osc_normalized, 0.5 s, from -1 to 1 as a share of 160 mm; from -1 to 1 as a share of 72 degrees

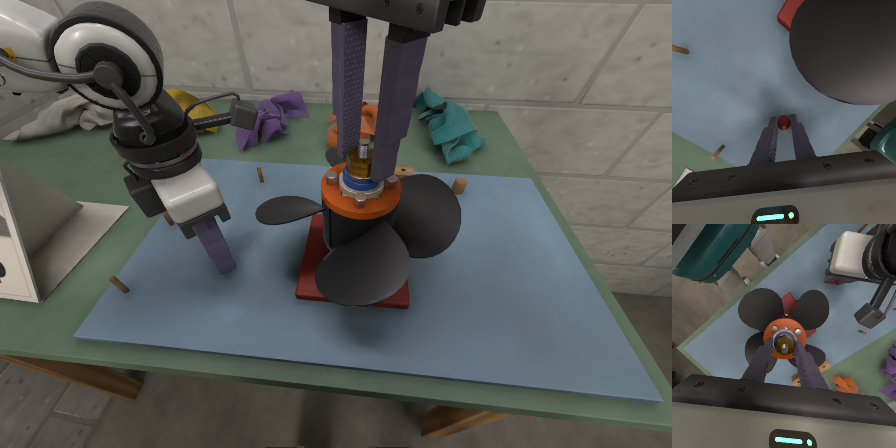R 386 -29 196, 0 -1 -100, 78 63 0, 40. L 380 168 27, -1 0 -100, -78 -63 1, 23. Base. Head 0 48. Camera 149 0 355, 67 0 -74, 0 -100 0

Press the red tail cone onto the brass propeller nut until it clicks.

[-0.002, -0.339, 0.281, 0.000, 0.000, 0.000, 0.37, 0.003, -0.043, 0.597, 0.000, 0.000, 0.000, 1.00, 0.000, 0.000, 0.000, 0.000, 0.000]
